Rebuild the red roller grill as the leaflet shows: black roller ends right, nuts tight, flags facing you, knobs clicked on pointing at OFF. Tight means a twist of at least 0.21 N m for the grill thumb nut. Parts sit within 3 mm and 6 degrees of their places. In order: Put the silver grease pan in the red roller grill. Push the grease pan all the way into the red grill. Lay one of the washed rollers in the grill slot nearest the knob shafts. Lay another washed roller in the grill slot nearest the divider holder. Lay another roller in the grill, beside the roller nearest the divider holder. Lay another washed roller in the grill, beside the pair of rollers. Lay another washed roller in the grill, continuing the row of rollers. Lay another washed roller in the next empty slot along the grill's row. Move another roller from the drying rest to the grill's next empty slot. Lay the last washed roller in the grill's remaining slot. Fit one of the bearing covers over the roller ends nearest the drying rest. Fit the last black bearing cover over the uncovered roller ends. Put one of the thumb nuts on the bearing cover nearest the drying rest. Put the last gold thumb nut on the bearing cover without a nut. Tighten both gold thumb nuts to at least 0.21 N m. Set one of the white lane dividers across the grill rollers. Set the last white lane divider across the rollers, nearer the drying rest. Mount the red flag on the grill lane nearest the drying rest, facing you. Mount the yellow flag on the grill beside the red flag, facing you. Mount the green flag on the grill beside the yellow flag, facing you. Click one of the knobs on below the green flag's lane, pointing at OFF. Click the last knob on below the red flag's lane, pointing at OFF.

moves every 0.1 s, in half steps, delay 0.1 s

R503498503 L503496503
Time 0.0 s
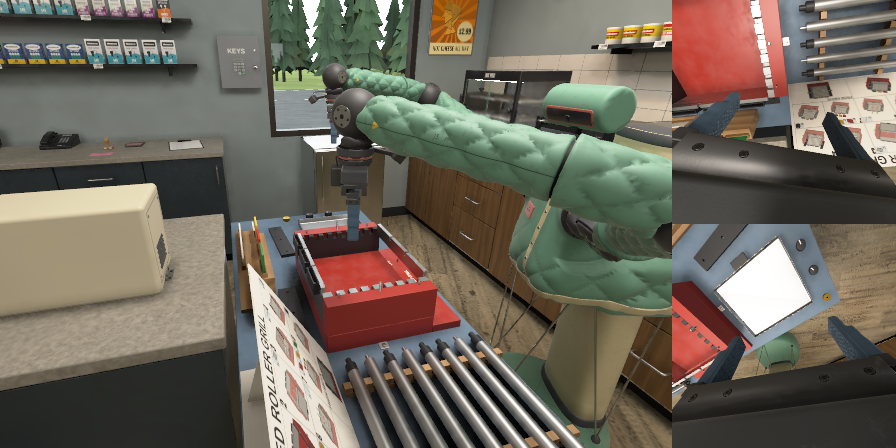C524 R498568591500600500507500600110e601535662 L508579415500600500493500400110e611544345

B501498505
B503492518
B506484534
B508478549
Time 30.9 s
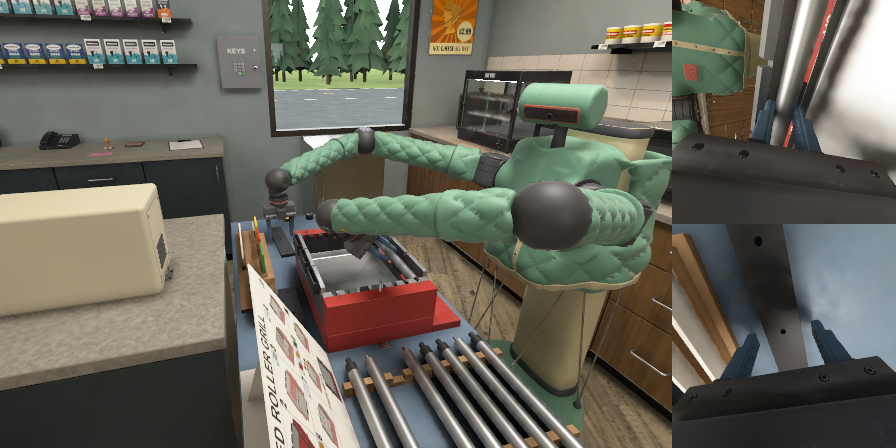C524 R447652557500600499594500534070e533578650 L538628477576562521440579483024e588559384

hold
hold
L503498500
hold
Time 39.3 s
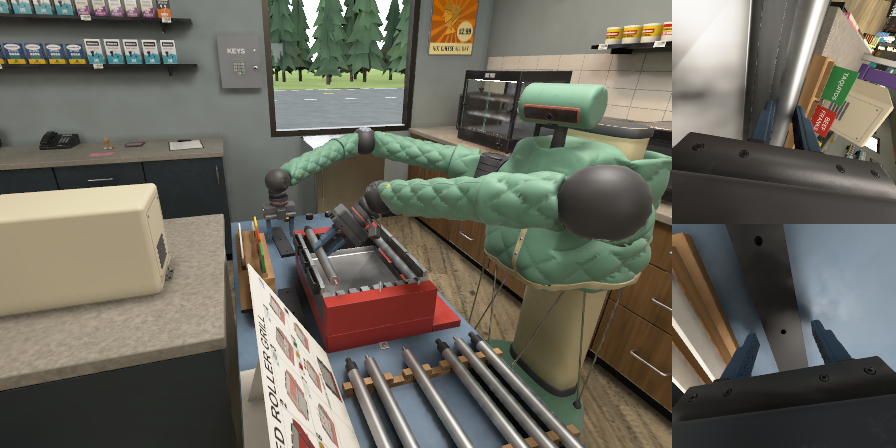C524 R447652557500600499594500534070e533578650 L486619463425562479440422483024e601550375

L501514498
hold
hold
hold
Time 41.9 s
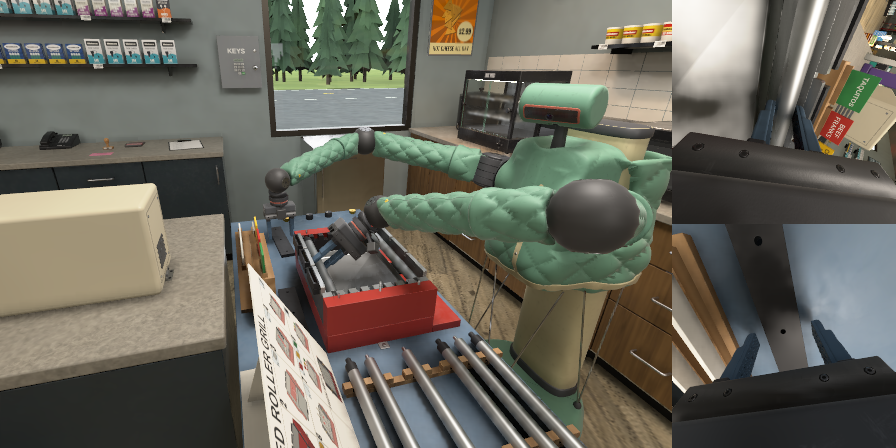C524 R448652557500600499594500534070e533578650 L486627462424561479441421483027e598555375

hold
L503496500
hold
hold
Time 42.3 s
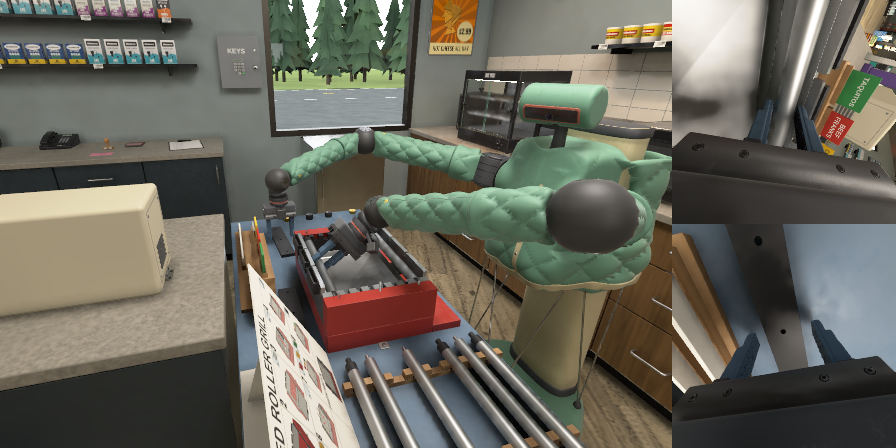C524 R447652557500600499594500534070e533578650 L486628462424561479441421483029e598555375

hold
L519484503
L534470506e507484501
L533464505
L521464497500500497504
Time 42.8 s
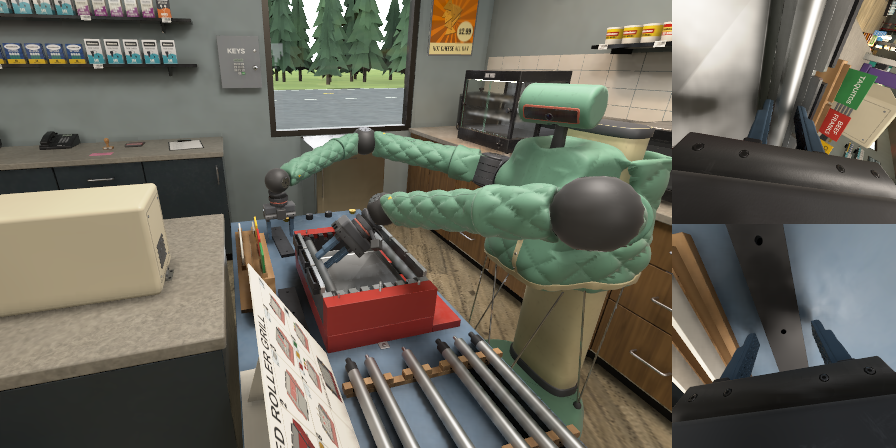C524 R447652557500600499594500534070e533578650 L490625463424561479441421483029e600553375

L515462473502500491500
L516460445503500487500
L522466411507500480500e562494456
L526472388508500473500e573502447
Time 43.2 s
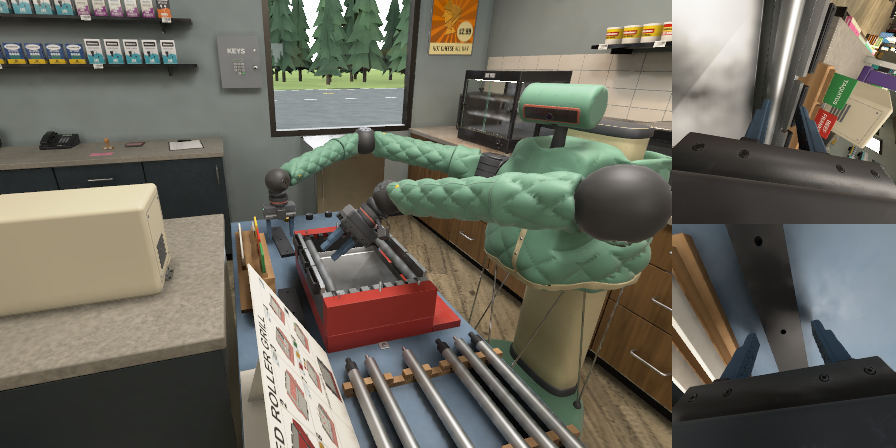C524 R447652557500600499594500534070e533578650 L493617457427566479437424482033e607549371

L531484379509500471500e572512448
L531492373508500470500e568516453
L531498370508500470500e560522459
L531500373508500470500e552526465
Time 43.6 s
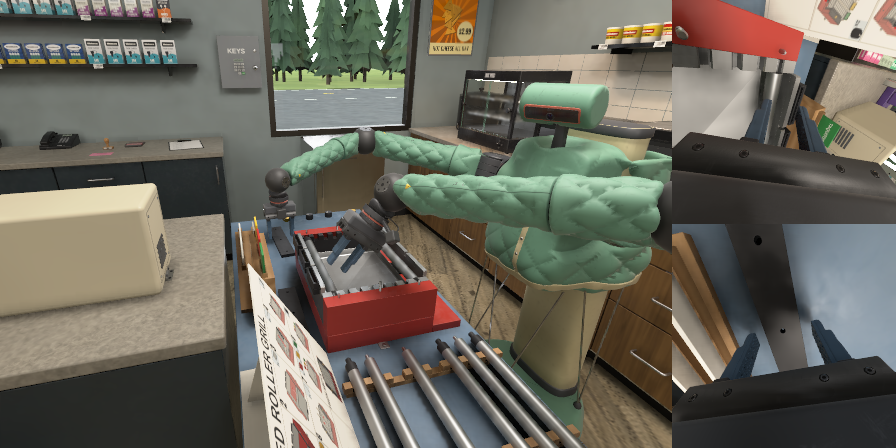C524 R448652557500600499594500534070e533578650 L498614435441579484424438479033e626550358

L534502373509498468500e542528470
L534504373509498468500e531528477
L533504374508500470500e523524483
L532506372508500470500e516520488
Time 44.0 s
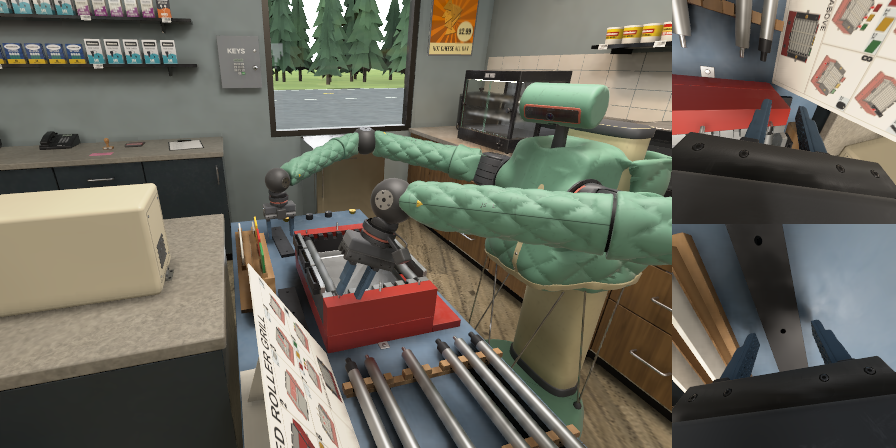C524 R448652557500600499594500534070e533578650 L506615403464593490411462475033e638555350

L532508372508500470500e505520491
L531512379508500470500e493520496
L529514387507500471500e484520500
L525516408504500477500e479516503
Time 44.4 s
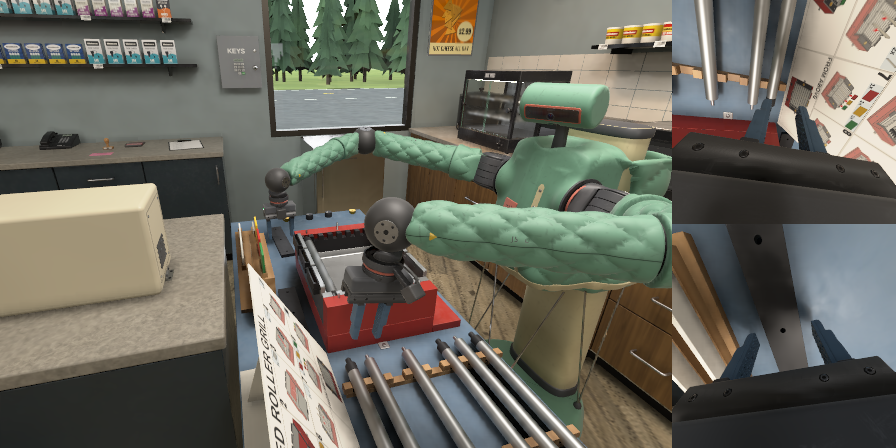C524 R448652556500600499594500534070e533578650 L512617375486599497405486473033e644559347

L518520436503500484500e478512504
L512520462501498490500
L505510486
L503500497498500499500
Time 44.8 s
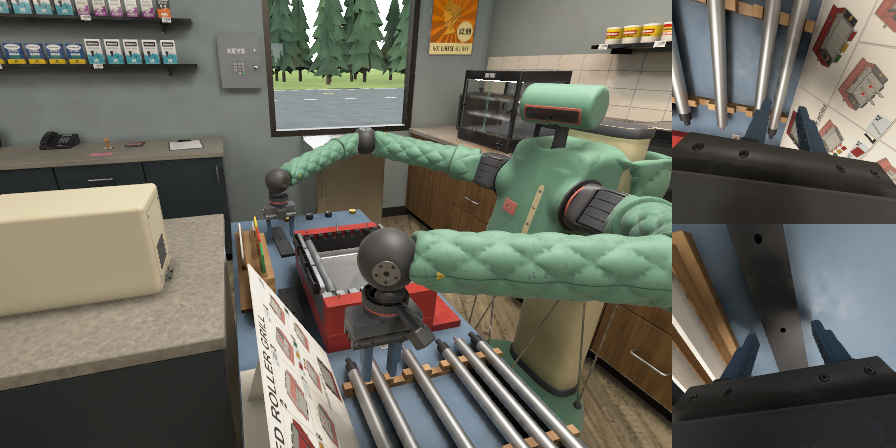C524 R448652556500600499594500534070e533578650 L516622359499600501404499473033e644562346

hold
hold
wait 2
L500496506
hold
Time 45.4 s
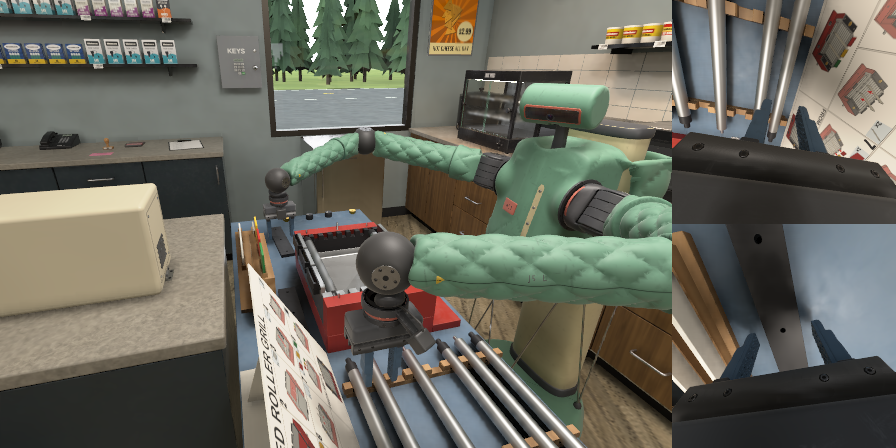C524 R448652556500600499594500534070e533578650 L516623359500600500404500473033e644562346

hold
hold
L502520501
L503550503
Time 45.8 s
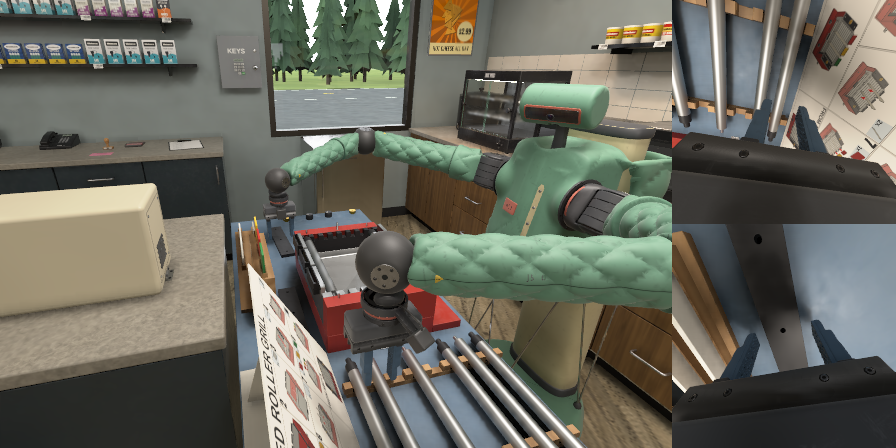C524 R448652556500600499594500534070e533578650 L516623359500600500404500473033e643562347

L503580503e476530500
L503590503e476532500
L503578503e476534500
L503558500e476524503
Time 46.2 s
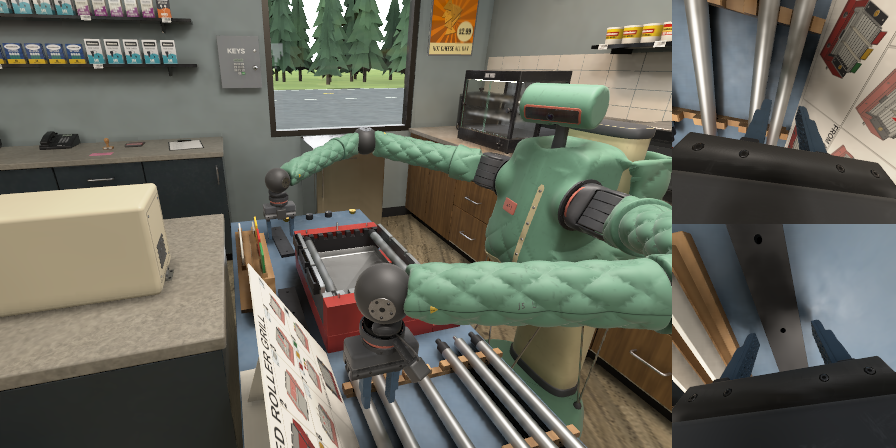C524 R448652556500600499594500534070e533578650 L516638359500600500404500473033e642567345

L502536501
L503524503
L503520503
L502516501
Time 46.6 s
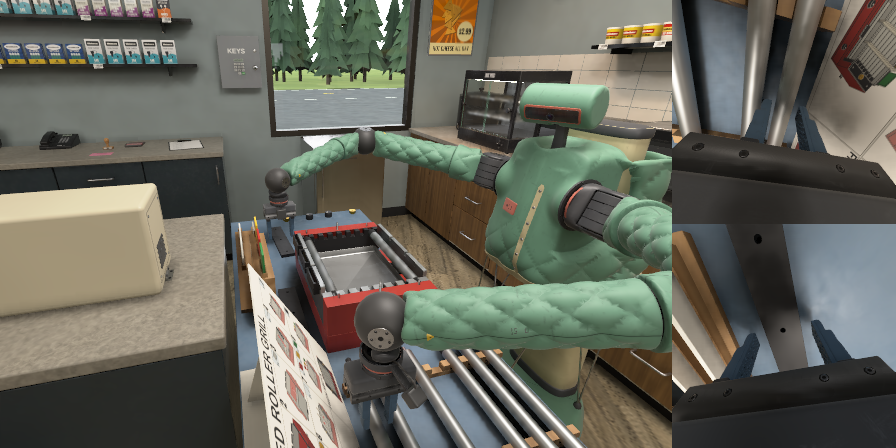C524 R448652556500600499594500534070e533578650 L517649359500600500404500473033e641571345

L502508501
L502500501
hold
L502496501500500500467
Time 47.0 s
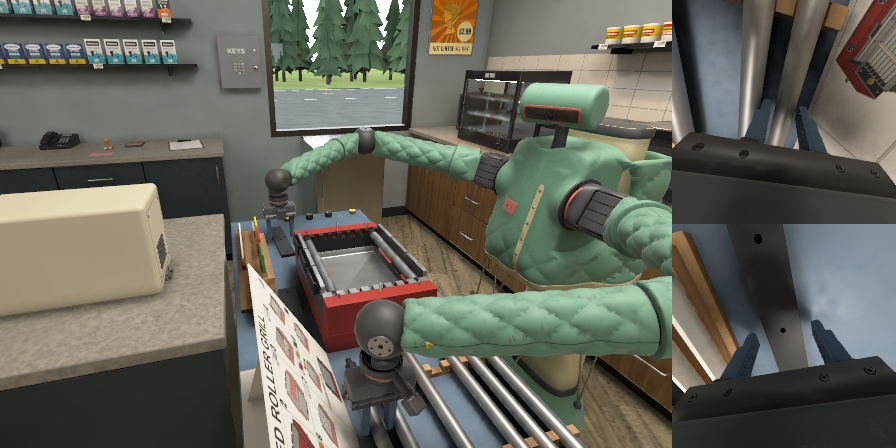C524 R448652556500600499594500534070e533578650 L517652359500600500404500473033e641572345

hold
hold
hold
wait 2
L502472501
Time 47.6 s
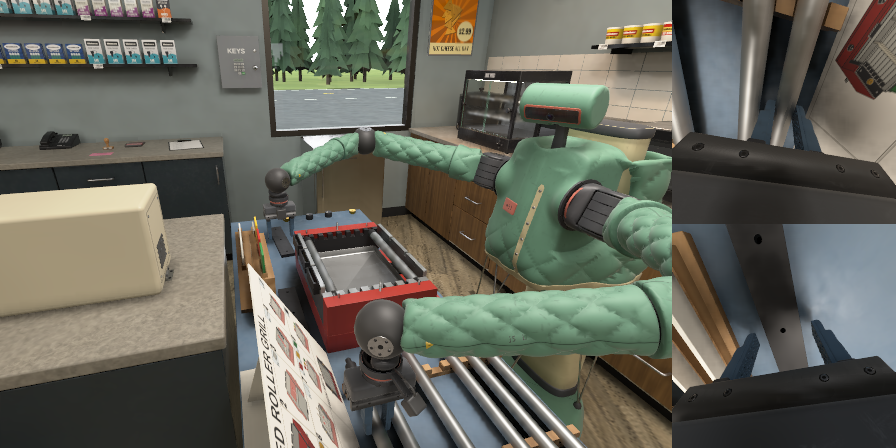C524 R448652556500600499594500534070e533578650 L516652359500600500404500473024e641572345

L502446504
L502416507e489474509
L499396513499500502500e487464512
L495382527499500504500e488462514
